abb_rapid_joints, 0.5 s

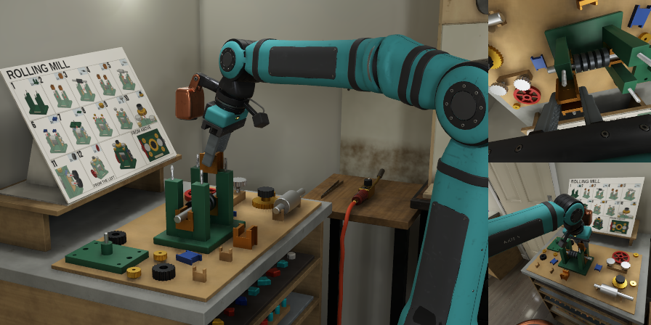R joints 30 -14 109 9 67 -26, 523 -235 168, 34 -4 -94, 11 99 0, 31. Camera -54 1172 576, 33 -91 -27, -94 -34 0
MoveAbsJ [30.4,-14.5,108.9,8.7,67.2,-26.3], vmax, fine, tool0;
g_MoveTo 30.9;

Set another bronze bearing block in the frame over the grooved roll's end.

MoveAbsJ [30.3,-14.4,113.3,9.0,62.7,-27.0], vmax, fine, tool0;
g_MoveTo 20.6;
